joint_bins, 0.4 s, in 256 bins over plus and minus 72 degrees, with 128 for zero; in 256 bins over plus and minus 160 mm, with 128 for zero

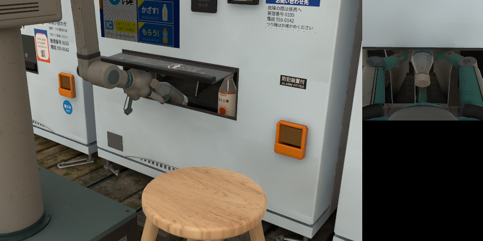R joints -15 68 46 61 15 -65 -62, 657 35 119, 93 1 -36, 17 87 46, 85, tips 0 -51 179, 45 26 179, -47 27 179. Camera -498 -971 553, 74 58 -35, 62 -79 0

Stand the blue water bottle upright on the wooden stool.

130 131 124 124 127 137 127 116 128 128 128 128 128 128 130 127 128
